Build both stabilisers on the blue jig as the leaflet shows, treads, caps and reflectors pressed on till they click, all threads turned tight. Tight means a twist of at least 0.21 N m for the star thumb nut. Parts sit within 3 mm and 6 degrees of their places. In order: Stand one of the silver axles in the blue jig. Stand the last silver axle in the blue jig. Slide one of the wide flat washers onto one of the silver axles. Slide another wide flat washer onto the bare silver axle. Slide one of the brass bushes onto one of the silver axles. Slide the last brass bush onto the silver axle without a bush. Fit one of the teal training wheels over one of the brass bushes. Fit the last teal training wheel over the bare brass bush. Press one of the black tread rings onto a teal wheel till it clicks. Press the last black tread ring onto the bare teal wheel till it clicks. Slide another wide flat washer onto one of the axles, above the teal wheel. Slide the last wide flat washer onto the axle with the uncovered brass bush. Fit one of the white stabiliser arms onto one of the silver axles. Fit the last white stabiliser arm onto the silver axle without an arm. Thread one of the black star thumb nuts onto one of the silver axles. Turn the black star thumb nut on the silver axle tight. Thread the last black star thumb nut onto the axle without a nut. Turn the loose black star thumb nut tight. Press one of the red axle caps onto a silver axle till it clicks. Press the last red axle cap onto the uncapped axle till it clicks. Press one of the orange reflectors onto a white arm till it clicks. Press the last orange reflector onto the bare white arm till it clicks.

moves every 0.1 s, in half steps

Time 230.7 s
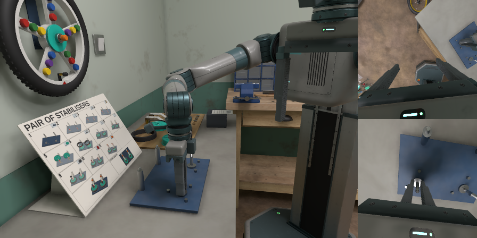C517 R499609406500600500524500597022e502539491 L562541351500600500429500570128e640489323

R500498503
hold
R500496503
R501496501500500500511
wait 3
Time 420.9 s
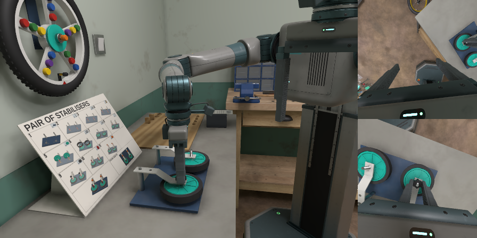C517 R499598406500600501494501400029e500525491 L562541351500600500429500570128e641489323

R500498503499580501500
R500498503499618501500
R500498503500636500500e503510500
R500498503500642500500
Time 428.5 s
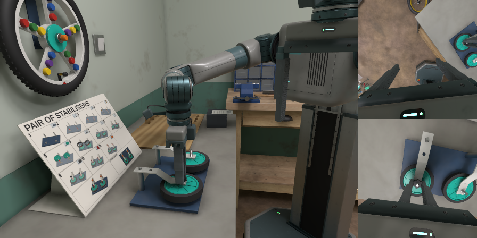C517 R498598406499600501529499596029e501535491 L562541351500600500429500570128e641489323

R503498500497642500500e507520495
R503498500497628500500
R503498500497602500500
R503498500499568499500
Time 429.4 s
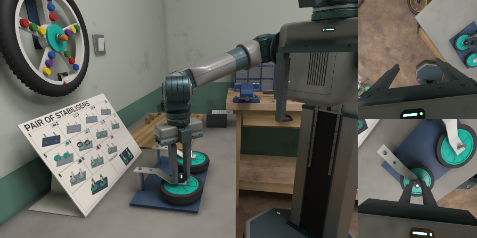C517 R499598406500600501590500545029e503539491 L562541351500600500429500570128e641489323

R503498500497500500514
hold
hold
hold
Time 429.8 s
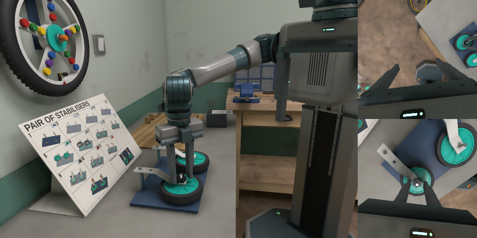C517 R499598406500600500590500545043e503539491 L562541350500600500429500570128e641489323

R500498503500474500500
R500498503500430500500
R500498503500388500500e496480496
R500498503500366500500
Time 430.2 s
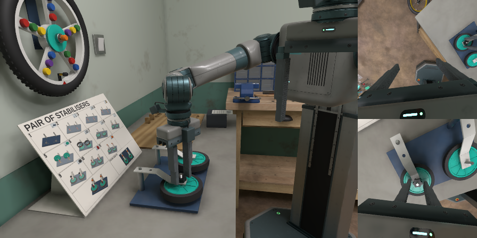C517 R499598406500600500570500571043e502538491 L562541351500600500429500570128e640489323

R500498503500360500500
R500498503500358500500e496478496
R500498503500358500500
R500498503500358500500
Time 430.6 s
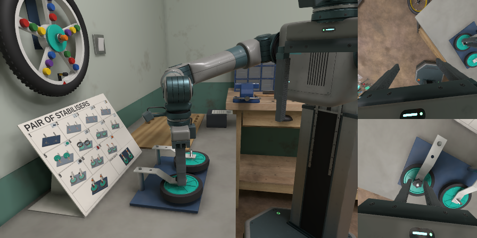C517 R499599406500600500484500599043e501534491 L562541351500600500429500570128e640489323

R502498504500358500500
R502496504500356500500e497480494
R500498503500356500500
R500498503500356500500
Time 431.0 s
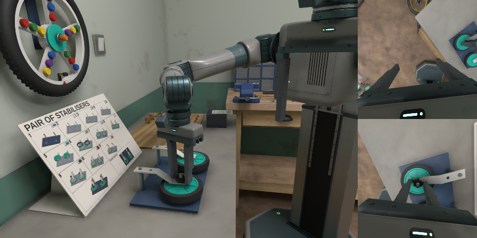C517 R499598406500600500421500561043e500531492 L562541351500600500429500570128e640489323

R500498503500358500500
R500498503500358500500e498482496
R501498501500358500500
R500498503500358500500
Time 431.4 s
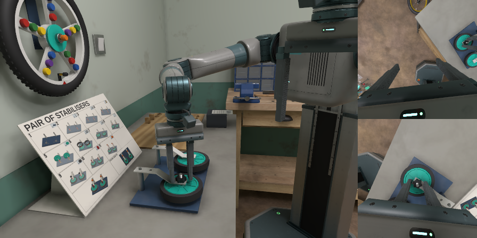C517 R499599406500600500402500481043e500528492 L562541351500600500429500570128e641489323

R500496503500358500500
R500498503500358500500
R503498503500358500500e501490493
R503498503500374500500
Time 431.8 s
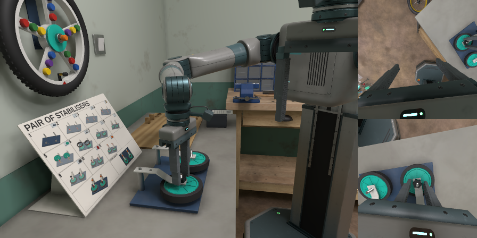C517 R499599406500600500458500409043e500526491 L562541351500600500429500570128e641489323

R501498501499400501500
R500498503500436500500
R500498503500466500500
hold
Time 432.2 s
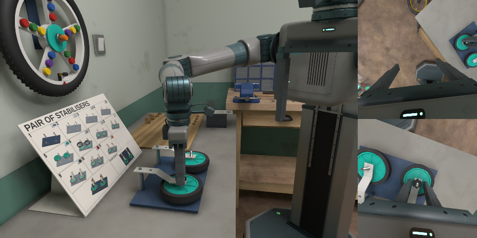C517 R499599406500600501494501400043e500525491 L562541351500600500429500570128e641489323

hold
hold
R500498503500502500460
R500498503500502500460
R500498503500500500460
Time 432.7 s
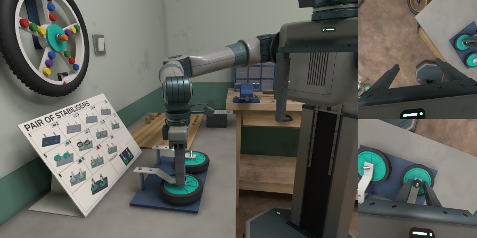C517 R499599406500600501494501400043e500525491 L562541351500600500429500570128e641489323

hold
hold
R500498503497500500471
hold
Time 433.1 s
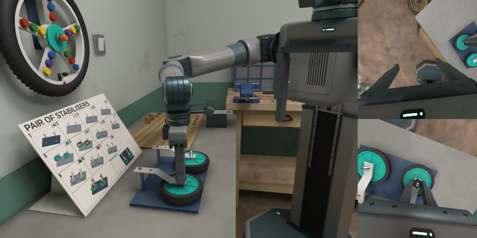C517 R499599406500600500494500400028e500525491 L562541350500600500429500570128e641489323

R500498503500530500500
R501498501500574500500e503502494
R501498501500612500500
R501498501500630500500
